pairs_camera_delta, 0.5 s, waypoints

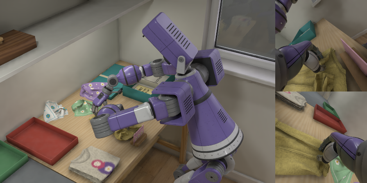R -225 137 2059, 0 83 55, -81 32 -49, 19, tips 16 32 123, 21 65 125, 4 65 125, -13 61 122. L -45 202 1955, 4 79 61, -46 56 -69, 26, tips 15 -26 124, 21 -67 125, 4 -68 125, -13 -68 121. Base. Camera 1281, 0 -83 -55

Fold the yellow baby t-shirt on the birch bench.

R: position x=+1 y=-24 z=-18 rotation rx=-0.1 ry=+0.0 rz=+0.0 grip=+7 thumb thumb_x=-1 thumb_y=-5 thumb_z=+1 index index_x=+0 index_y=+2 index_z=+0 middle middle_x=+0 middle_y=+2 middle_z=+1 ring ring_x=+0 ring_y=+7 ring_z=+0 | L: position x=-4 y=-25 z=-19 rotation rx=-3.8 ry=-1.0 rz=+1.8 grip=+1 thumb thumb_x=+0 thumb_y=+1 thumb_z=+0 index index_x=+0 index_y=-1 index_z=+0 middle middle_x=+0 middle_y=+0 middle_z=+0 ring ring_x=+0 ring_y=+0 ring_z=+0 | base forward=+0 left=+0 turn_left=+0.0
